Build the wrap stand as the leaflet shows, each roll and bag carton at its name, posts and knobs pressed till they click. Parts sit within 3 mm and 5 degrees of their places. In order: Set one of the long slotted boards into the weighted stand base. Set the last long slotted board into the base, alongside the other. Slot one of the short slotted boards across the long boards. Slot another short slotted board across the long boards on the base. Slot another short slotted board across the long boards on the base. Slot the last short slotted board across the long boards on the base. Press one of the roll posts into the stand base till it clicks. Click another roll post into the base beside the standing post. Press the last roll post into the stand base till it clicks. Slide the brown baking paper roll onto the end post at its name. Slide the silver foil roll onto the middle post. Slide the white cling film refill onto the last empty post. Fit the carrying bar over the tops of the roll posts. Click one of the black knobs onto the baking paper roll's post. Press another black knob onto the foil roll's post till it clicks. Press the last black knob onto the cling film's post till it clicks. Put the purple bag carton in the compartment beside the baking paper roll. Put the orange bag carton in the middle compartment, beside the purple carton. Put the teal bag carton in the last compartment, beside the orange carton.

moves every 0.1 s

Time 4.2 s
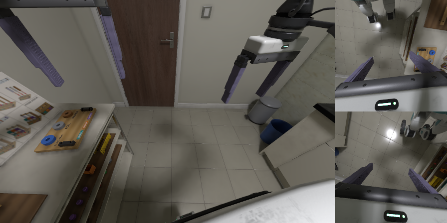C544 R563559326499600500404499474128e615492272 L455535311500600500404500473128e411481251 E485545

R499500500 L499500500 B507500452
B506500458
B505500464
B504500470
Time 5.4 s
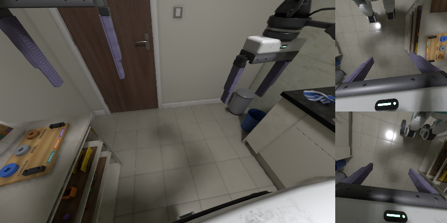C544 R563559327500600500404500474128e615491273 L454534311500600500404500473128e411481251 E485545

R499500501 B527501545
L498500500 B532501553
B536502561
R499500501 B539503567
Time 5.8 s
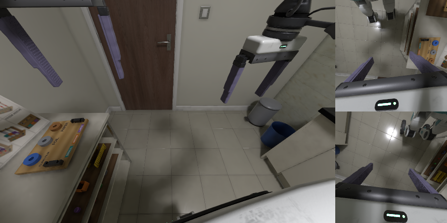C544 R562559327500600500404500474128e614491273 L454534311500600500404500473128e410481251 E485545

B542503572
R499500500 B544503575
B546503577
R499500500 B547503579
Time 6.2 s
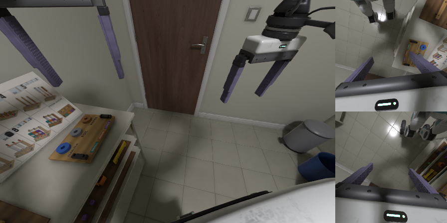C544 R562559327500600500404500474128e614491273 L454534311500600500404500473128e410481251 E485545

B546503579
B545504577
B543503574
B541503570
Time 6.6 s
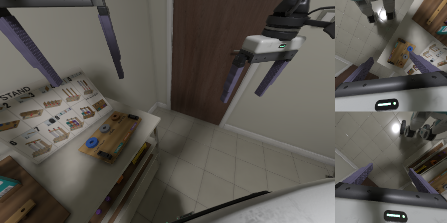C544 R562559327500600500404500474128e614491273 L454534311500600500404500473128e410481251 E485545

B538502565
B534502558
B530501550
R501500499 B525501542
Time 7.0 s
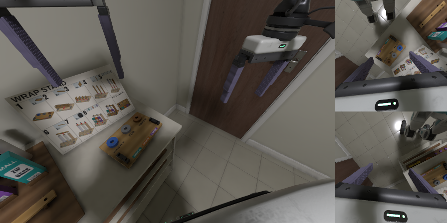C544 R562559327500600500404500474128e614491273 L454534311500600500404500473128e411481251 E485545

B519501533
R501500499 L501500499 B513501523
L501500499 B508500513
R502500498
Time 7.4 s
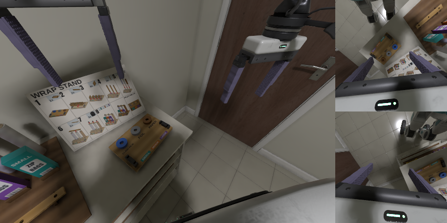C544 R563559327500600500404500474128e615491273 L454535311500600500404500473128e411481251 E485545

R502500499
hold
hold
L500500501
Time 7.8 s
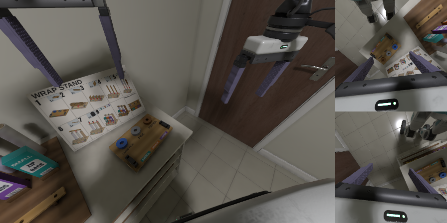C544 R563559327500600500404500474128e615491272 L454535311500600500404500473128e411481251 E485545

hold
hold
hold
hold
E513500
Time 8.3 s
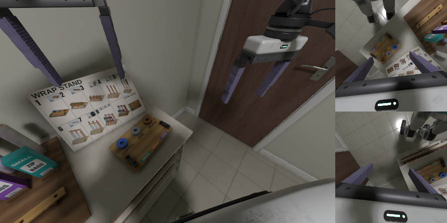C544 R563559327500600500404500474128e615491272 L454535311500600500404500473128e411481251 E485545

E540500
E575500
E605500
E624500
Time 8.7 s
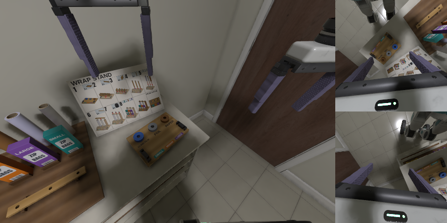C544 R581559313500600500400500493128e621491249 L471535318500600500400500493128e417481268 E497545

E627500
E614500
E585500
E550500
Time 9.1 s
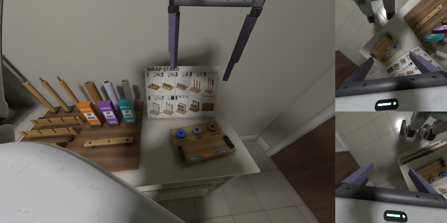C544 R612559257500600500412500548128e612491182 L523535321500600500412500548128e451481308 E529545

hold
hold
hold
hold
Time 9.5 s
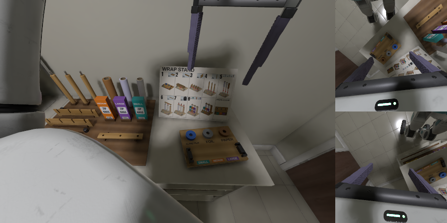C544 R614559248500600500416500555128e608491173 L531535319500600500416500555128e457481312 E534545

hold
hold
R502499493 L494503502500497498460
R505497484 L486506505500494496460
R508495475 L475509508500491494460
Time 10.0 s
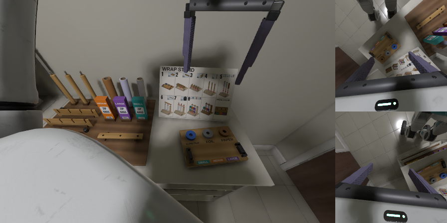C544 R616558243500600500416500555128e608493169 L526536320504600500413503549111e452481313 E534545

R510494470 L467512510500488492460
R509495474 L463515512500485491460e441512504
R506497482 L460516514500484491460e441516500
R503499491 L457517515501484493460e443523499
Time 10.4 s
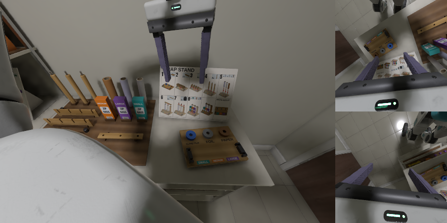C544 R619557234500600501416499555128e609501160 L510543325518598504406516529088e427487315 E534545

L454518515501484496460e448532502
L452518515500483498500e454536502
L451518516499482500460e460540501
L451519516499482501468
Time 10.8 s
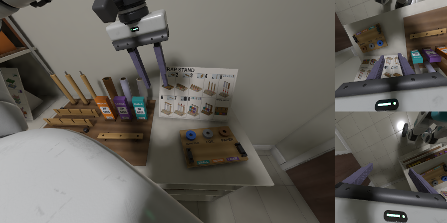C544 R619557233500600500416500555128e609501160 L488551332520598509402520503040e406503315 E534545

L451519516500482501500
L452518515500483501500
L451518516499483501500
L451519516499482501500
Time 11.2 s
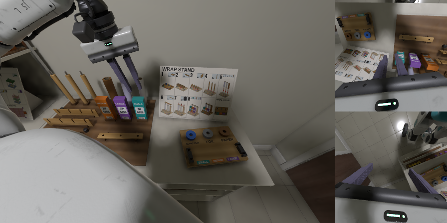C544 R619557233500600500416500555128e609501160 L467560338517598513405520477026e391521310 E534545

L451519516499482501500
L451518516500483501500
L450518516500483501500
L450518516500482501500e486534478
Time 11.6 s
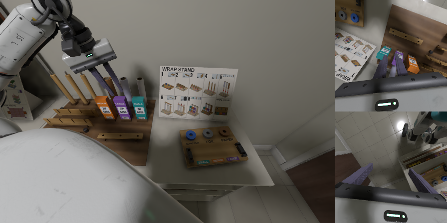C544 R619557233500600500416500555128e609501160 L446568345514598516414520453026e383540302 E534545

L450518516499482500500e487524475
L450518515499482501500e487514474
L450519515500483501500e488509473
L450519516500483501500e488503473
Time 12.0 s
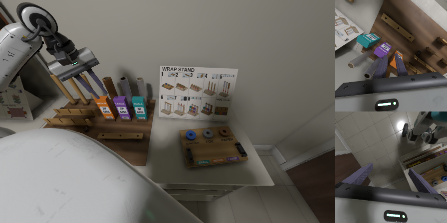C544 R619557233500600500416500555128e609501160 L424576351510598518430520431026e378549290 E534545

L450518516500482500500e489497474
L451518516500482500500e491493478
L451518516501483500500e493493481
L452521515501483501500
